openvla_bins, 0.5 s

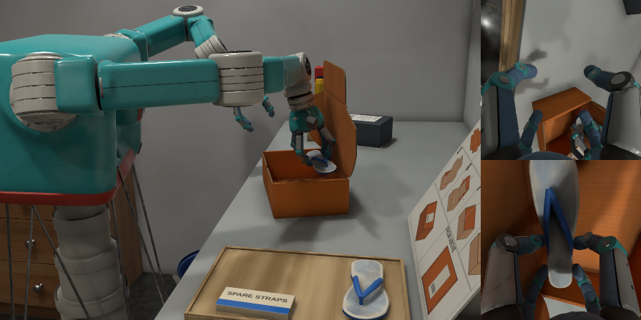R 178 -6 1205, 29 91 29, -72 1 69, 46, tips 0 -32 121, 27 0 120, 0 28 121, -31 0 121. L 50 -114 1385, 58 77 27, 53 -61 60, 79, tips 0 46 123, 47 0 123, 0 -47 123, -46 0 123. Base. Camera 447, -4 -95 -30

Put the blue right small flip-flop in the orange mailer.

130 173 142 128 128 128 64 128 128 128 128 128 128 128 128 128 128 128 128 128 128 128 128 128 128 161 128 128 128 128 128 128 128 128 128 128 128 128 128 128 128
